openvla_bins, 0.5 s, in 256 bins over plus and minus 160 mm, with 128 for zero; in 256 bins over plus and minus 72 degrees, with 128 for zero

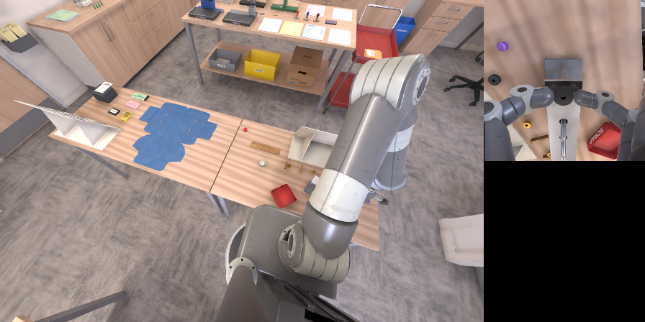R 514 184 819, -1 48 88, -66 66 -36, 24, tips 0 -25 157, 30 111 168, 0 22 159, -30 113 166. Base. Camera 1723, 0 -48 -88

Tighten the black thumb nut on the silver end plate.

129 128 128 128 79 37 39 128 128 128 128 127 128 128 128 127 128 128 128 128 128 128
